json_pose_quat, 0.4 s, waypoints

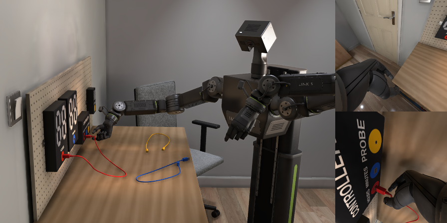R 566 -531 93, 89 45 -1, 1 -5 -100, 8, tips 12 25 104, 12 54 106, 5 36 62, -8 33 55, -18 33 50. L 419 233 281, 1 -55 -84, -87 -41 26, 13, tips 12 -21 104, 13 -57 105, 6 -36 62, -8 -34 55, -18 -32 50. Base. Camera 1252 1103 654, -54 -80 -24, -83 56 3
{"right": {"position": [0.566, -0.531, 0.093], "rotation": [0.590, -0.615, 0.359, -0.381], "gripper": 0.008, "thumb": [0.012, 0.025, 0.104], "index": [0.012, 0.054, 0.106], "middle": [0.005, 0.036, 0.062], "ring": [-0.008, 0.033, 0.055], "little": [-0.018, 0.033, 0.050]}, "left": {"position": [0.419, 0.233, 0.281], "rotation": [0.245, 0.827, -0.484, 0.148], "gripper": 0.013, "thumb": [0.012, -0.021, 0.104], "index": [0.013, -0.057, 0.105], "middle": [0.006, -0.036, 0.062], "ring": [-0.008, -0.034, 0.055], "little": [-0.018, -0.032, 0.050]}, "base": [0.000, 0.000, 0.000]}

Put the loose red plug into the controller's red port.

{"right": {"position": [0.567, -0.532, 0.102], "index": [0.013, 0.054, 0.106], "ring": [-0.008, 0.034, 0.055], "little": [-0.018, 0.033, 0.049]}, "left": {"rotation": [0.245, 0.827, -0.484, 0.149], "thumb": [0.012, -0.022, 0.105], "index": [0.012, -0.057, 0.105], "ring": [-0.008, -0.035, 0.055], "little": [-0.018, -0.032, 0.049]}}
